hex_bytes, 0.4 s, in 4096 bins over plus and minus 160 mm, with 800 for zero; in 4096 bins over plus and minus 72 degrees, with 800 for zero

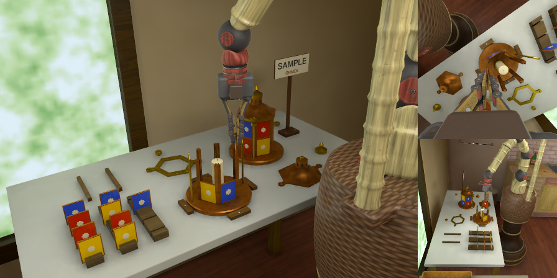R 54 466 975, 0 100 1, -100 0 0, 3. Base. Camera 1444, -2 43 90, 100 5 0

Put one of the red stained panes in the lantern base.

801801BAC800800800FFF800800800
